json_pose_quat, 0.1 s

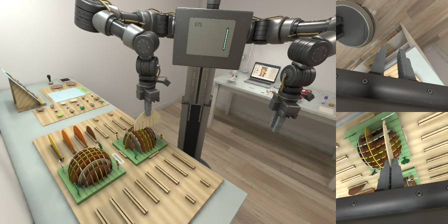R 424 -245 226, 0 0 -100, 73 68 0, 1. L 455 273 243, 0 0 -100, 100 0 0, 22. Base. Camera 1065 -97 613, -86 -8 -50, -12 99 5
{"right": {"position": [0.424, -0.245, 0.226], "rotation": [0.003, 0.398, 0.918, -0.001], "gripper": 0.001}, "left": {"position": [0.455, 0.273, 0.243], "rotation": [0.000, 0.706, 0.708, 0.000], "gripper": 0.022}, "base": [0.000, 0.000, 0.000]}

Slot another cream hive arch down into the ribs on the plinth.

{"right": {"position": [0.425, -0.252, 0.216], "rotation": [0.003, 0.316, 0.949, -0.001], "gripper": 0.000}}
